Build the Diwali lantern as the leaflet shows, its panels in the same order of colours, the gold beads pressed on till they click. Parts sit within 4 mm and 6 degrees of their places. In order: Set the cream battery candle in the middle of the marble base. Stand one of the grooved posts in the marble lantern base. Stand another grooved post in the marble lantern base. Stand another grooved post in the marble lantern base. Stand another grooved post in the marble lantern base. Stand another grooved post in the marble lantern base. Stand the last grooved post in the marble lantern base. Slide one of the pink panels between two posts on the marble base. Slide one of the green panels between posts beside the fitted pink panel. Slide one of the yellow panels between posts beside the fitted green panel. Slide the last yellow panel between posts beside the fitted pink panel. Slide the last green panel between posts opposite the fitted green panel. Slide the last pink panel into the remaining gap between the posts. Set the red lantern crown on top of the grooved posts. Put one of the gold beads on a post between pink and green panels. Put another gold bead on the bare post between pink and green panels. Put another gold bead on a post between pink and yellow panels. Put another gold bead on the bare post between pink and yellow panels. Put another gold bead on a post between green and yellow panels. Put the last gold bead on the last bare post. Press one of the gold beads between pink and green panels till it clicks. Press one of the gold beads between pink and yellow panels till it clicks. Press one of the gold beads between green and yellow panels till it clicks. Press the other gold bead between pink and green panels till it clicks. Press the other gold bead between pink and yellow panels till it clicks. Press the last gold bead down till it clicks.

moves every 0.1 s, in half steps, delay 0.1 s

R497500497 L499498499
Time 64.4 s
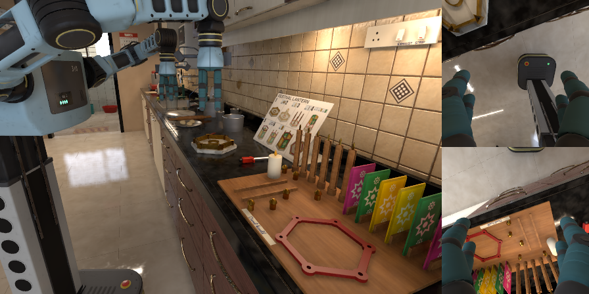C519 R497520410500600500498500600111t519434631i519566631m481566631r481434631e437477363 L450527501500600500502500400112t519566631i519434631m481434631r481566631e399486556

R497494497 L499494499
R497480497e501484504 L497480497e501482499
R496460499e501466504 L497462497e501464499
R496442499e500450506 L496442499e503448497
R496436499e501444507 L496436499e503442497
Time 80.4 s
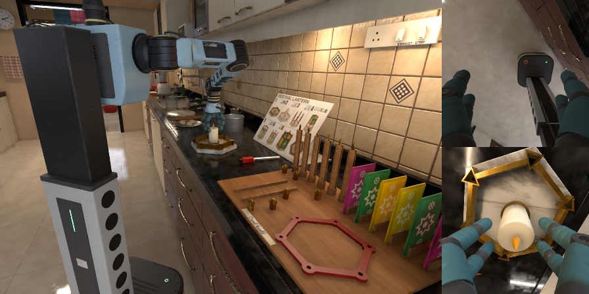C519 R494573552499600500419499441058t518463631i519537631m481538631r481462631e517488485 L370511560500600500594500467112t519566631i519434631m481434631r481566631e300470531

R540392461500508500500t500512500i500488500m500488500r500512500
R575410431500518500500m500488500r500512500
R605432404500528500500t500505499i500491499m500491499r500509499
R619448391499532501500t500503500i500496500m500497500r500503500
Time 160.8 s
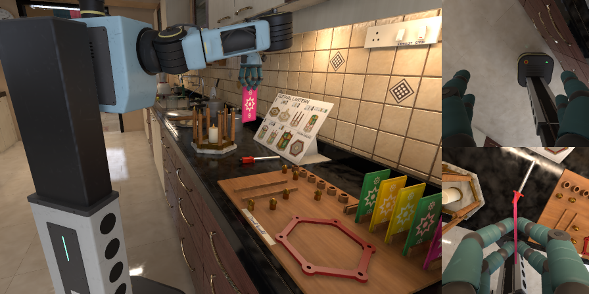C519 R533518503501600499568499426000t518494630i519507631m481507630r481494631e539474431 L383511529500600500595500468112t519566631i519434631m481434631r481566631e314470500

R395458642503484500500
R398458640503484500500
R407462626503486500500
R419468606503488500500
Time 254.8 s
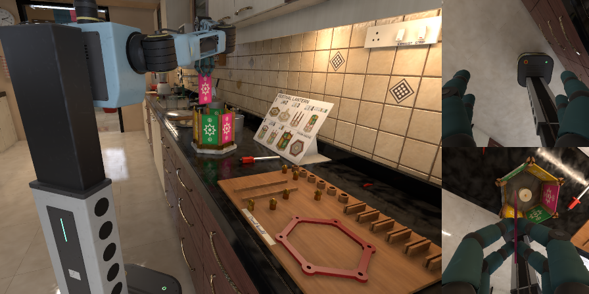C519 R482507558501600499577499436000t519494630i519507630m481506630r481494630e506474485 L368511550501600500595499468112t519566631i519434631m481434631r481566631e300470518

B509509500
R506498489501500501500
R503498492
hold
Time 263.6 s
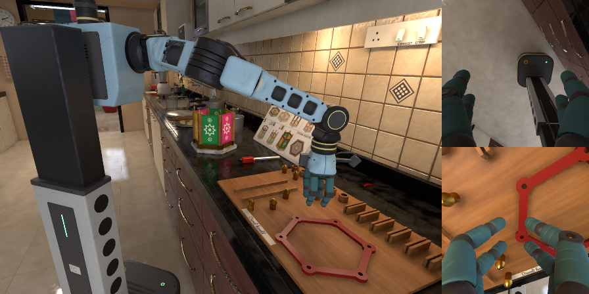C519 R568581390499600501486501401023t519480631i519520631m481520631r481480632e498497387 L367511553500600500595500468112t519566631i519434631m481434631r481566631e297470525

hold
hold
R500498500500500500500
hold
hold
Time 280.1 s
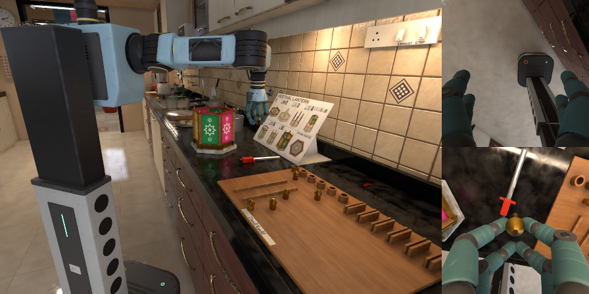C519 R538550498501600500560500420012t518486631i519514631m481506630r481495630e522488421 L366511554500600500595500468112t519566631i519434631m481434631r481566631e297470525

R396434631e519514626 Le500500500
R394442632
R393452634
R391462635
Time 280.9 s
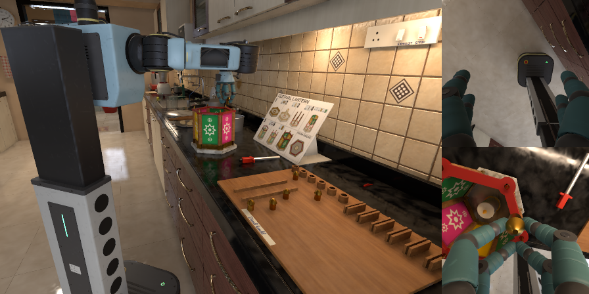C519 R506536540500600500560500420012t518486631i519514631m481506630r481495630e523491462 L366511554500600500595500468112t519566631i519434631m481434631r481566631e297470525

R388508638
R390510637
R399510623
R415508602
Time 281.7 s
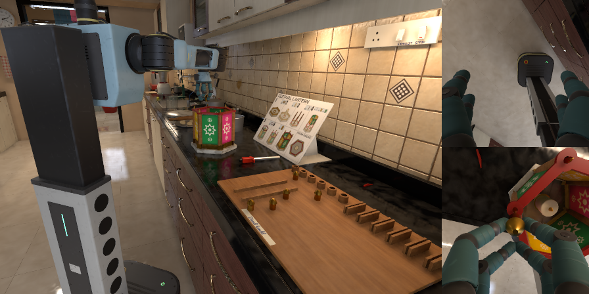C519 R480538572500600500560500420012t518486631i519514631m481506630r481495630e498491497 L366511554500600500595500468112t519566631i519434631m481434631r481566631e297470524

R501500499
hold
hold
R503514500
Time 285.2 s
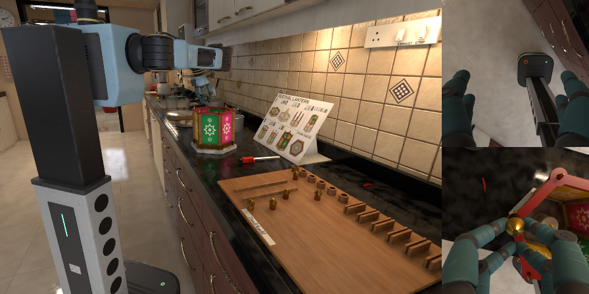C519 R482541573522596516559500419012t518486631i519514631m481506630r481495630e502491494 L366511554500600500595500468112t519566631i519434631m481434631r481566631e297470524

R497526497
R499530499
R500524497
R500520497
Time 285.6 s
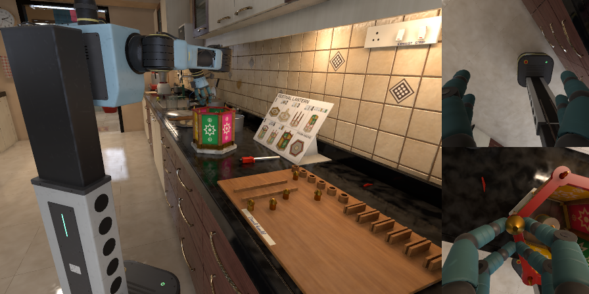C519 R482543573523596516559500420012t518486631i519514631m481506630r481495630e502492494 L366511554500600500595500468112t519566631i519434631m481434631r481566631e297470525

hold
hold
R501492496507500493500
R500480494513500485500
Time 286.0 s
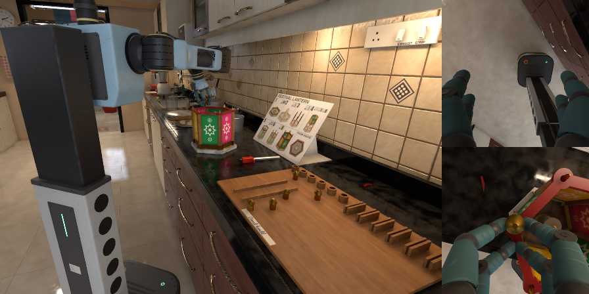C519 R482545573523596516560500420012t518486631i519514631m481505629r481494630e502493494 L366511554500600500595500468112t519566631i519434631m481434631r481566631e297470525

R497476494522500471500
R496478493528500462500
R496486493523500469500
hold
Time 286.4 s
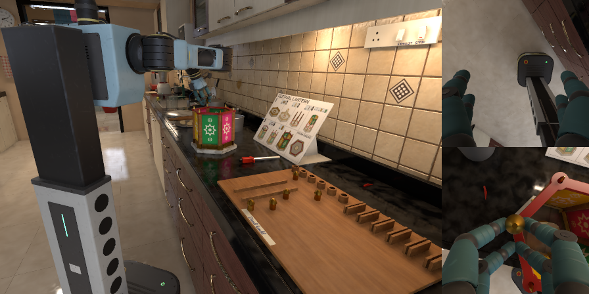C519 R482543573534591525560500420012t518486631i519514631m481505630r481494630e503491493 L366511554500600500595500468112t519566631i519434631m481434631r481566631e297470525

hold
R501500499503500497500
hold
hold
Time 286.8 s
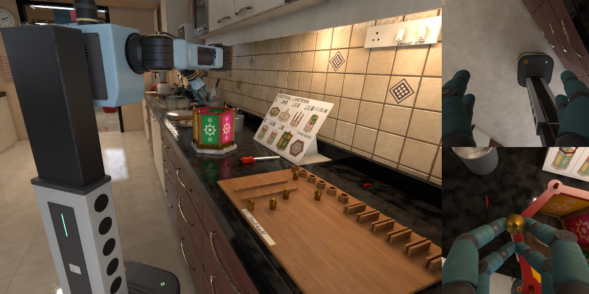C519 R482542573541586530560500420012t518486631i519514631m481505630r481494630e503491493 L366511554500600500595500468112t519566631i519434631m481434631r481566631e297470525

R500512494
R502524493500502500500
R502534493
R503536494
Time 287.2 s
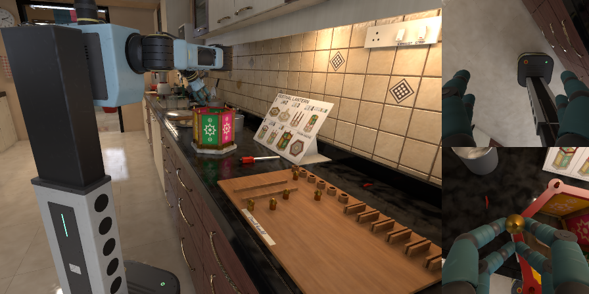C519 R481543573541586531559500420012t518486631i519514631m481505630r481494630e503492493 L366511554500600500595500468112t519566631i519434631m481434631r481566631e297470525

R501528496
R503528497500500500500
hold
hold
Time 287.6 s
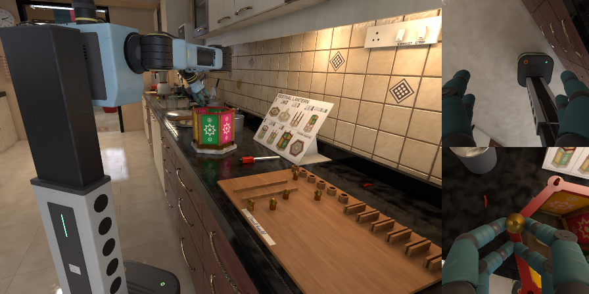C519 R481545572542585531559501419012t518486631i519514631m481503628r481492630e503493493 L366511553501600500595500468112t519566631i519434631m481434631r481566631e297470525

hold
hold
R503502500
R503484500
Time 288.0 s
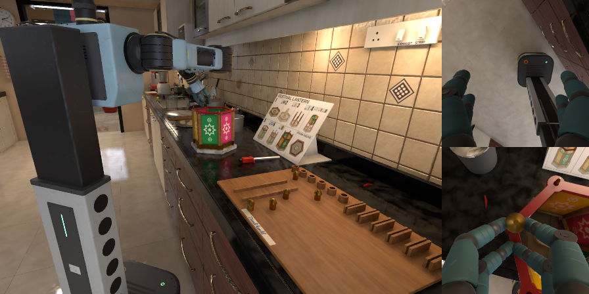C519 R482545572542585531559501419012t519486631i519514631m481502627r481492631e503493493 L366511553500600500595500468112t519566631i519434631m481434631r481566631e297470525

R503480500e501484499
Re501486499
R500484494
hold
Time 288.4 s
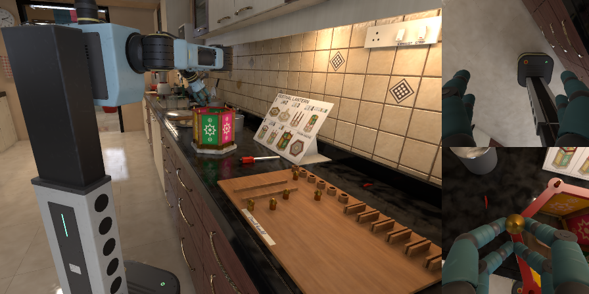C519 R482543573541586530559500419012t518486631i519514631m481503628r481492631e503491493 L366511555500600500595500468112t519566631i519434631m481434631r481566631e297470525

hold
hold
hold
hold
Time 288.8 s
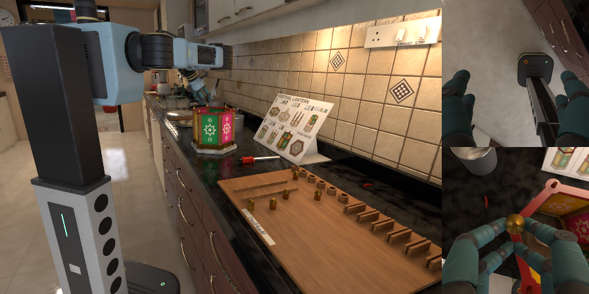C519 R482542572542586531559500419012t518486631i519514631m481503629r481492631e503491493 L366511554500600500595500468112t519566631i519434631m481434631r481566631e297470524

hold
R500500497
hold
R501500499
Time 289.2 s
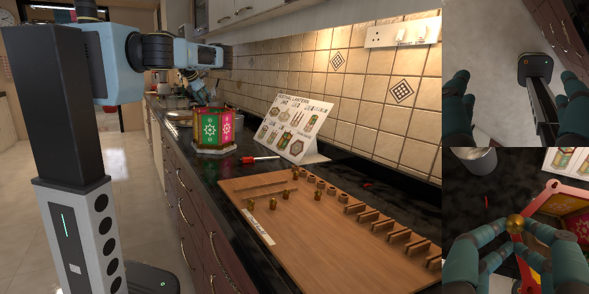C519 R482542572541586531559500419012t518486631i519514631m481503629r481492631e503491493 L366511554500600500595500468112t519566631i519434631m481434631r481566631e297470524

hold
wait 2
R497504497
R494510500500498500500
R494518500
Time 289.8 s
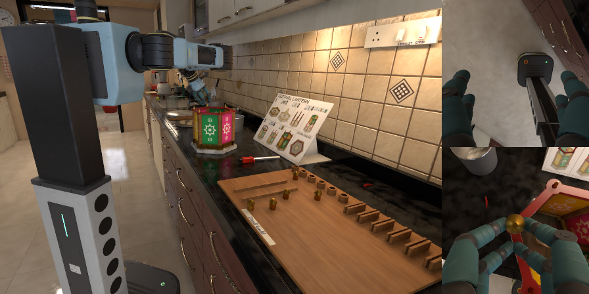C519 R482543572541586531559500419012t518486631i519514631m481503629r481492631e503491493 L366511554500600500595500468112t519566631i519434631m481434631r481566631e297470524

R496522499
R499526499
R497526497
R500528497499500501500
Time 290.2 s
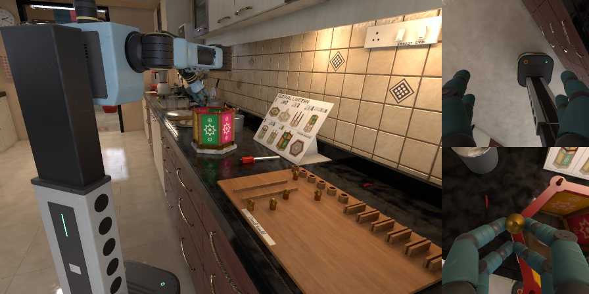C519 R481545573542585531560500420012t518486631i519514631m481502628r481492631e503492493 L366511554500600500595500468112t519566631i519434631m481434631r481566631e297470525

hold
hold
hold
Rm500494499r500517492
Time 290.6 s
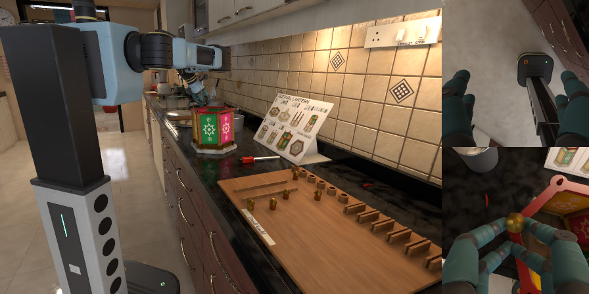C519 R481545573541586531560501420012t518485631i519514631m481500625r481491631e502492494 L366511553500600500595500468112t519566631i519434631m481434631r481566631e297470525

hold
R503520500
R503500500
R503482500
R503478500
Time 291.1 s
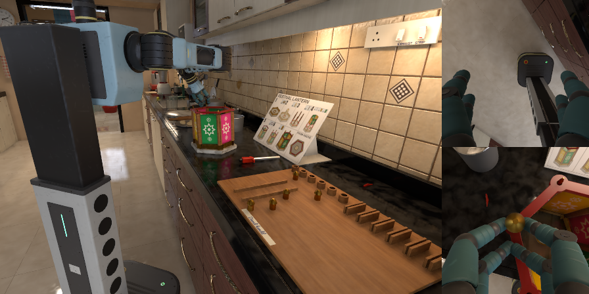C519 R481545573541586531560500420012t518486631i519514631m481500626r481491631e502492494 L366511553500600500595500468112t519566631i519434631m481434631r481566631e297470525

hold
R499484493
hold
hold
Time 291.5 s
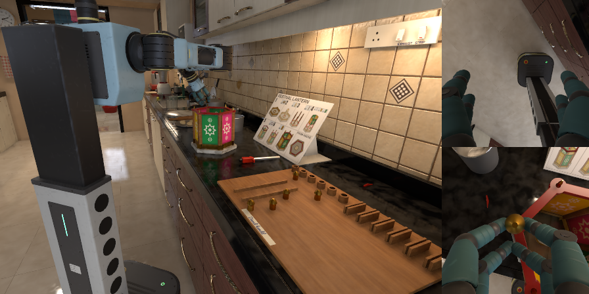C519 R481543573541586530560500420012t518486631i519514631m481501627r481491631e503491494 L366511554500600500595500468112t519566631i519434631m481434631r481566631e297470524

hold
R504500499493500510500
R504502499485500520500
R504508496484500521500
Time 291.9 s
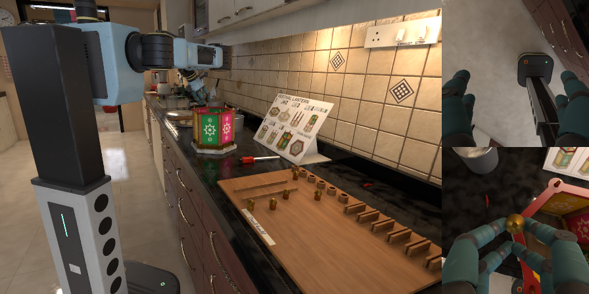C519 R481543573540586530560500420012t518486631i519514631m481501627r481491632e503491493 L366511554500600500595500468112t519566631i519434631m481434631r481566631e297470525

R504516496488500517500
R501524496
R500528497
R500522497
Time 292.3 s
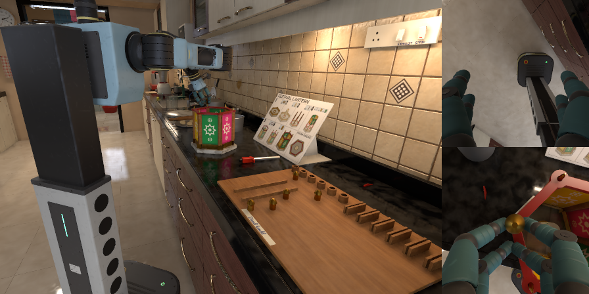C519 R481545572532592523560500420012t518486631i519514631m481501627r481491632e503492493 L366511554500600500595500468112t519566631i519434631m481434631r481566631e297470524

hold
hold
hold
R503492500
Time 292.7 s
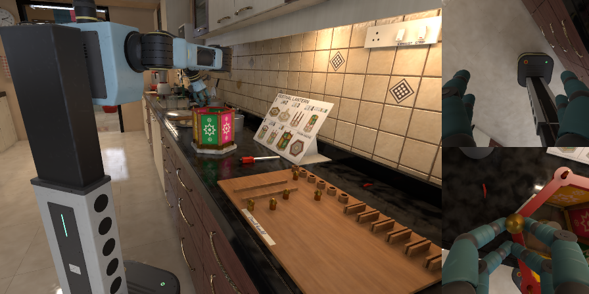C519 R481546572531592524560500420012t518485631i519514631m481500626r481491632e503492493 L366511553500600500595500468112t519566631i519434631m481434631r481566631e297470525

R504472499
R503468497
hold
R500484494500502500500
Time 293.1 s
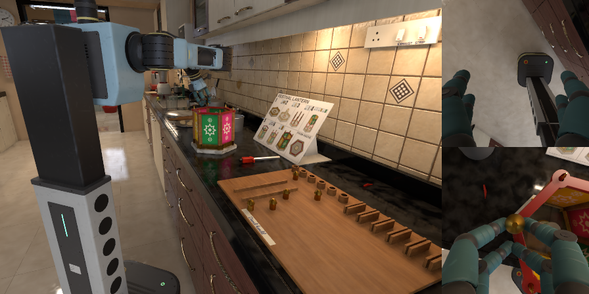C519 R481544573531592523560500420012t518486631i519514631m481501627r481491632e503491493 L366511554500600500595500468112t519566631i519434631m481434631r481566631e297470525

hold
hold
hold
R497510497
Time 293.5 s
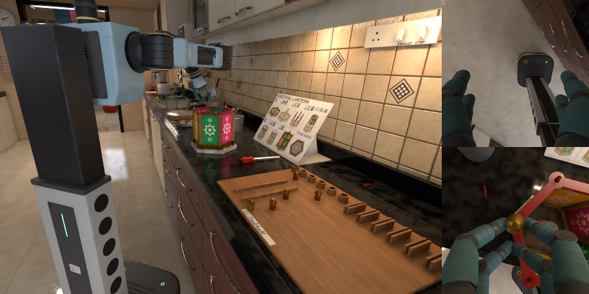C519 R481542572531592523559500419012t518486631i519514631m481501627r481491632e503491493 L366511554500600500595500468112t519566631i519434631m481434631r481566631e297470524

R496520496
R494530494
R496534496
R499528496
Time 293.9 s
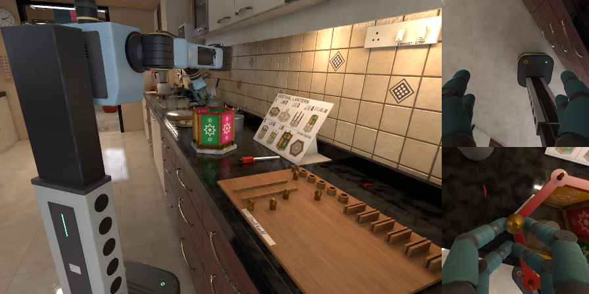C519 R481544572531592523559500419012t518486631i519514631m481501627r481491632e503492493 L366511554500600500595500468112t519566631i519434631m481434631r481566631e297470524

hold
hold
hold
hold
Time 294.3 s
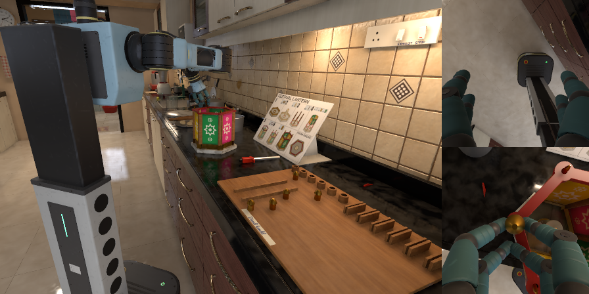C519 R480547572531592523559500419012t518486631i519514631m481499626r481490632e502493494 L366511554500600500595500468112t519566631i519434631m481434631r481566631e297470525

hold
R501504499500498500500t500508497i500486495m500496499r500514494
Rt500503499i500495498m500499499r500505498
Rt500499500i500501500m500501500r500499500
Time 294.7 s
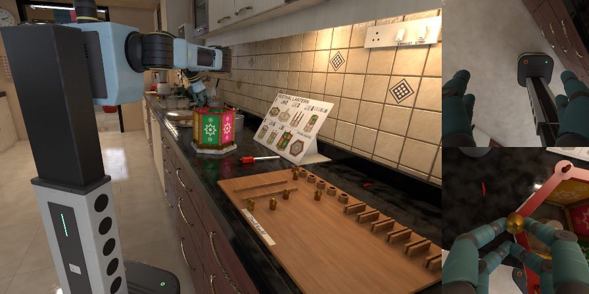C519 R480547572531592523559500419012t518486631i519514631m481499626r481490632e502493494 L366511554500600500595500468112t519566631i519434631m481434631r481566631e297470525

R503502497t500496500i500503500m500504501r500497500
Rt500495500i500504499m500506501r500496499
Rt500491500i500508499m500521505r500490499
Rt500496500i500508499m500527506r500492499
